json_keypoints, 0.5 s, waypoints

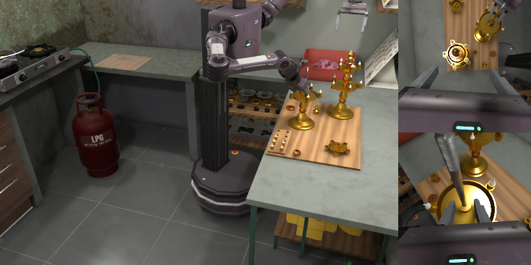R 482 -62 974, 20 64 -74, 95 -30 0, 38. L 570 206 1235, 6 -35 -93, -99 -17 0, 110. Base. Camera 1108 -1688 1763, -54 67 -51, 79 61 -4
{"right": {"points": [458.2, -138.8, 1062.9, 454.2, -53.3, 973.9, 509.9, -70.9, 973.7]}, "left": {"points": [562.7, 247.8, 1347.4, 505.9, 194.6, 1235.3, 634.0, 216.9, 1235.2]}, "base": [0.0, 0.0, 0.000]}

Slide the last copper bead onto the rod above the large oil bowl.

{"right": {"points": [453.3, -210.4, 1112.8, 444.2, -123.4, 1023.9, 509.0, -143.4, 1023.6]}, "left": {"points": [562.3, 247.6, 1347.8, 505.5, 194.4, 1235.7, 633.6, 216.8, 1235.6]}}
